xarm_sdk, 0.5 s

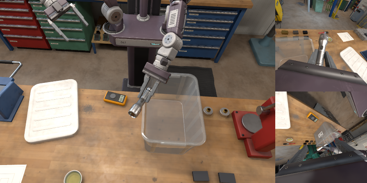R 362 -310 427, 40 66 -63, -75 64 19, 110. L 645 32 318, 66 -39 -64, -45 -89 9, 29. Camera 1078 18 993, -57 -2 -82, -6 100 2
right.set_servo_cartesian([362.3, -310.3, 426.9, 162.9, 48.7, -143.5])
right.set_gripper_position(850)
left.set_servo_cartesian([645.1, 31.9, 318.5, 172.4, -50.1, -20.8])
left.set_gripper_position(224)

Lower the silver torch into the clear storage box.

right.set_servo_cartesian([362.4, -310.0, 426.9, 163.1, 48.7, -143.4])
left.set_servo_cartesian([647.3, 151.9, 299.5, 179.8, -41.4, -29.4])
left.set_gripper_position(0)
